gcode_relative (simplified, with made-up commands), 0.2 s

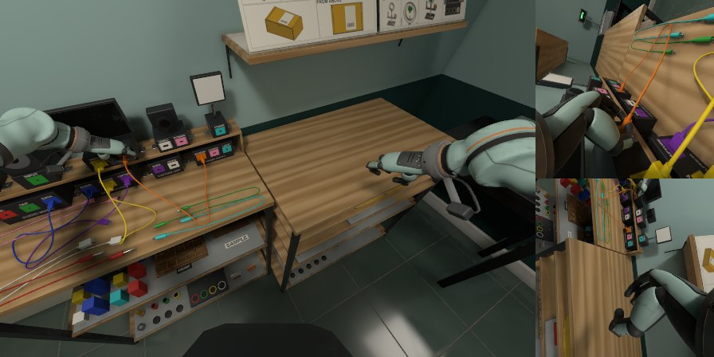R 449 -274 1022, 35 -24 -90, 56 83 0, 14, tips 14 20 91, 14 58 92, 6 36 62. L 586 435 943, 33 13 -94, -34 94 1, 0, tips 17 -30 91, 15 -49 92, 5 -37 53. Base. Head 0 41. Camera 142 0 1366, 66 0 -75, 0 -100 0

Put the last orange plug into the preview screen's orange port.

T1 G91 G1 X9.3 Y19.6 Z-1.9 A-0.1 B0.2 C-11.1 S14.7
T2 G91 G1 X-1.0 Y-0.7 Z0.6 A0.0 B0.0 C0.0 S0.2
T2 M100 (thumb) 1.4 16.0 9.0
T2 M100 (index) -3.0 -15.1 10.1
